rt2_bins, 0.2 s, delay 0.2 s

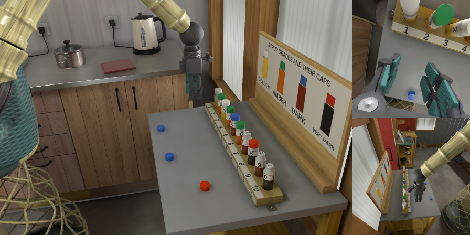R 753 -252 984, 0 0 -100, -39 -92 0, 50. Base. Camera 126 -1179 1497, 44 76 -49, 84 -53 -7

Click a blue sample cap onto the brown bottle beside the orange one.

0 92 132 115 128 128 128 140 128 128 128
